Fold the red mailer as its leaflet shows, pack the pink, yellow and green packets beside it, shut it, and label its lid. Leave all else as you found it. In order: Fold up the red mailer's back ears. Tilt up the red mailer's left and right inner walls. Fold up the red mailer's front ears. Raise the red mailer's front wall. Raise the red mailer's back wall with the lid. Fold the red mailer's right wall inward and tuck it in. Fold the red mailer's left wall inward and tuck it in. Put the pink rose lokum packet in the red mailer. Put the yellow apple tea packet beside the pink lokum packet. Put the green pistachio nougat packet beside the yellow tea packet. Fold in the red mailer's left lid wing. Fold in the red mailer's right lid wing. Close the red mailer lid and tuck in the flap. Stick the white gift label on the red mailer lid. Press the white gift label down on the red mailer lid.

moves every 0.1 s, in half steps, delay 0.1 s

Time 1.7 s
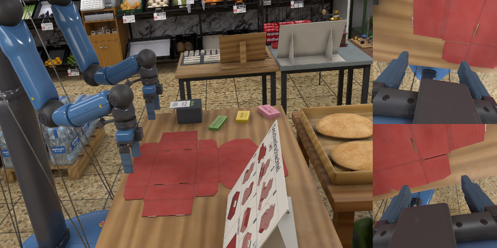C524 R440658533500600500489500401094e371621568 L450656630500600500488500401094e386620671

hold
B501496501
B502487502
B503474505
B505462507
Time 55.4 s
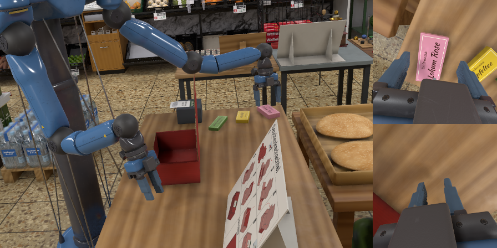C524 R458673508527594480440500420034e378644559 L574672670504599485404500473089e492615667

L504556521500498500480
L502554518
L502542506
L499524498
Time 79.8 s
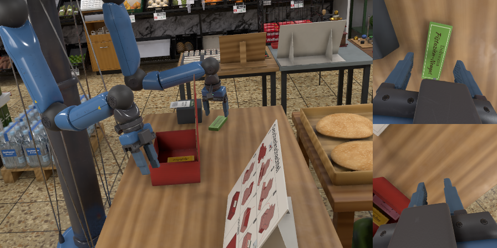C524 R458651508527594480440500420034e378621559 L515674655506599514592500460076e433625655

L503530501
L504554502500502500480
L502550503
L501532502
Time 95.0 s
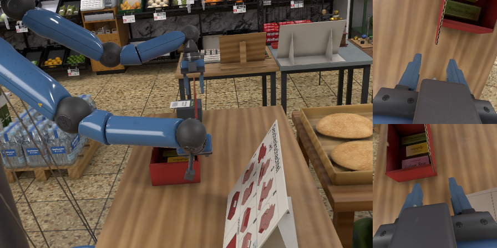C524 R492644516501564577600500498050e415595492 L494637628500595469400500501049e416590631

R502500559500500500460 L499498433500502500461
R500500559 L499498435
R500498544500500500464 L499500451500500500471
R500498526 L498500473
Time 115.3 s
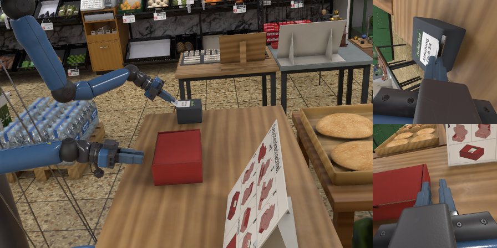C524 R449652532598521499499500400018e324620495 L468662680576565495436576503000e362622632

L518456498
L518448498
L516442498
L510430499
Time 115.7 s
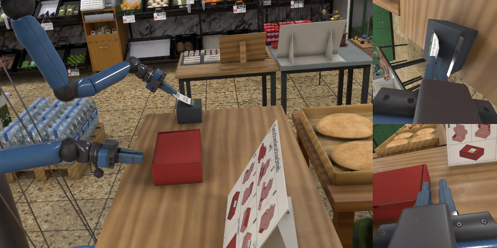C524 R449652531598521499499500400018e323620495 L472652680576565495436576504000e365621633

L502426500
L498454500
L500484500
hold
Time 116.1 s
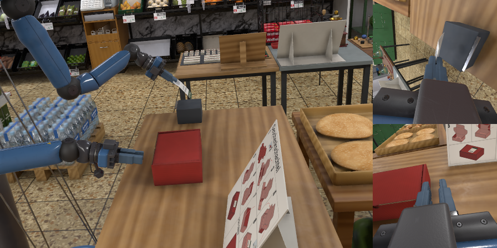C524 R449652531598521499499500400018e324620495 L473639679576565495435576504000e367621635

hold
hold
hold
R524480471483514508482 L475482462500500502500
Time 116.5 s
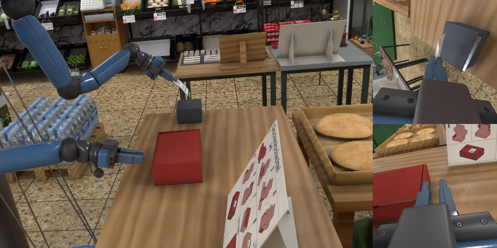C524 R449652532598521499499500400018e324620495 L473639680576565495436576504000e367620635

R548464444463526517500 L454468423497500506500
R555476439456526528500 L466474398497500510500
R548496444454522540500 L492486386496500512500
R542508457457512551500 L508498382498498512500
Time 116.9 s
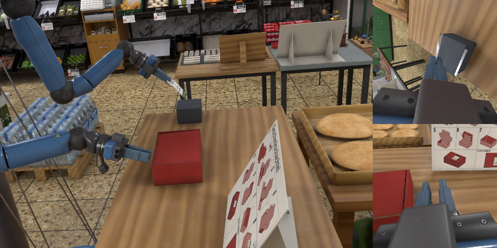C524 R457648522593529479486477404018e330622500 L467634666574567495433574502000e361623628

R538518471460502559500 L516504383498496512500
R532520486465488562500 L520504384499496508500
R526520500471478563500 L518504385501496506500
R523518509475470561500 L516506385501496504500
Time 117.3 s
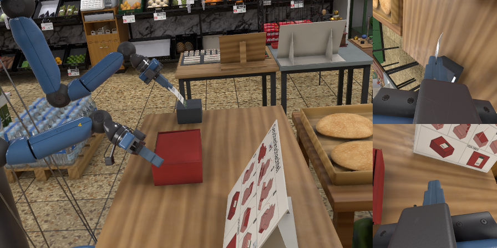C524 R466651516575556465502445416000e347625508 L470634640568573496427568500000e360624622

R522512519480462560500 L514504385502496500500
R521506525486454557500 L512502383502498498500
R520502529491448553500 L508502384501498496500
R520500531495444550500 L504502383501500494500
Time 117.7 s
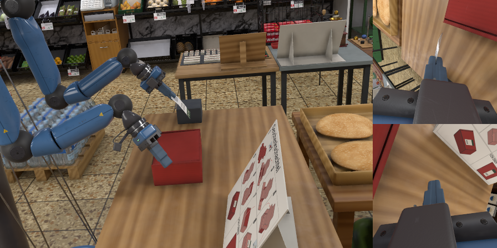C524 R471654520551582474555446436000e369623515 L474635611567574500426567499000e361624616

R522494533498442546500 L498500383501500492500
R524490534500440542500 L492498382501502490500
R528490532505438539500 L490500384500504488500
R538504530507442539500 L483508387500504488500
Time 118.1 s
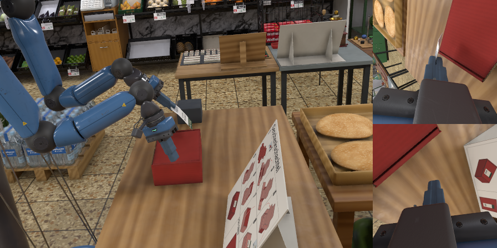C524 R476653527530595489588468465000e382619517 L474635588571570501430571500000e361623612

R543514526507450537500 L482514397497504490500
R528510516505472525500 L488512438499504494500
L495504481
R498500500500498500500
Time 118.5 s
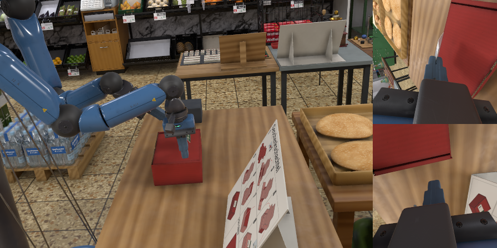C524 R483655532507600500600493498000e401608519 L471638567576564499436576501000e361623608

L498498502
hold
L500500500
hold
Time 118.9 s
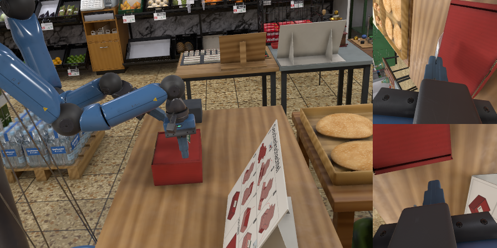C524 R483654532507600500600493499000e401608519 L470638567577564499436577501000e361623608

hold
R500500500 L502502502
hold
hold
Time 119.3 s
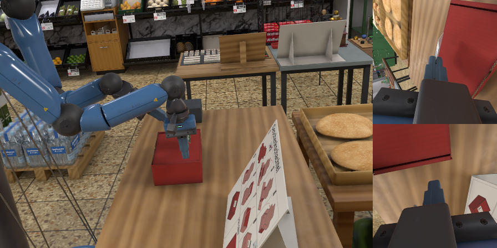C524 R483655532507600500600493499000e401608518 L471638567576564499436576501000e360623608

hold
R498500514500502500500 L502524498
R497502534 L504546499500502500500
R500504561 L500544500
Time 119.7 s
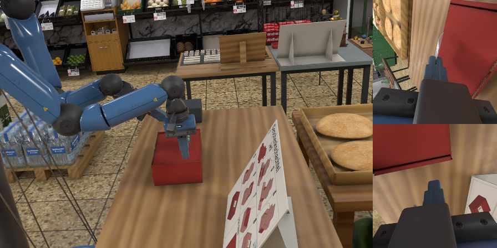C524 R483655534507600500600493498000e401608520 L471642567576564499436576502000e360623608

R503504581 L492534501
R504508591 L480540501
R501514595 L469548502
R503520595 L473546502
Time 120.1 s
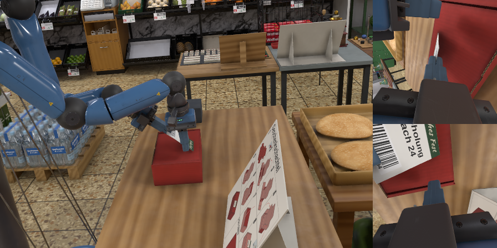C524 R483657552507600500600493498000e404605529 L468651567576564498436576502000e355624611

R502526589 L482542502
R501526555 L490536499
R502526516 L492532499
R502524500 L496520499
